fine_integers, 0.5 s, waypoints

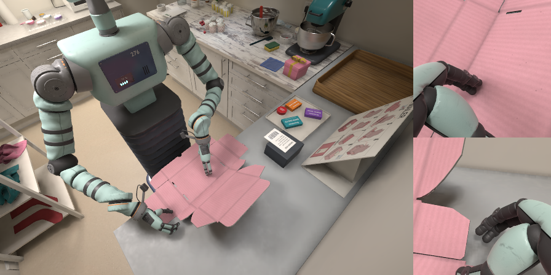R 484 -184 923, 17 65 -74, 98 -18 7, 44, tips 13 11 104, 18 67 105, 4 67 106. L 381 56 918, -7 0 -100, -92 39 7, 81, tips 13 11 103, 18 -89 104, 3 -88 105. Base. Camera 748 -173 1676, -50 35 -79, 64 76 -7
48371,-18402,92312,-19686,-16941,-8362,4351,1257,1126,10440,1766,6747,10534,379,6728,10555,38135,5639,91843,16990,-25662,-594,8060,1278,1101,10303,1779,-8934,10414,302,-8759,10533,0,0,0

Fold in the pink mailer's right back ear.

48633,-16726,92515,-18936,-17543,-8250,4360,1219,1093,10429,1762,6762,10448,387,6739,10551,37888,5504,91015,16685,-25500,-977,8060,1273,1099,10302,1783,-8902,10427,804,-8882,10763,2,4,0
